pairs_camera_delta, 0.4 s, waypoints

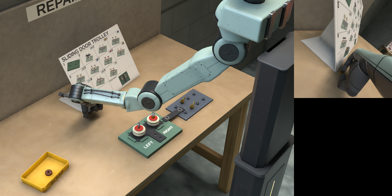R -269 75 2127, -6 75 66, 45 -57 69, 2, tips 22 39 129, 24 69 131, 8 53 81, -13 50 72. Base. Camera 1390, 1 -79 -62

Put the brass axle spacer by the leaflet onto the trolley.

position x=+21 y=-15 z=-21 rotation rx=+0.1 ry=-9.8 rz=-7.5 grip=-2 thumb thumb_x=+0 thumb_y=+3 thumb_z=-1 index index_x=+1 index_y=-4 index_z=-1 middle middle_x=+0 middle_y=+0 middle_z=+0 ring ring_x=+0 ring_y=+0 ring_z=+0 | base forward=+0 left=+0 turn_left=+0.0
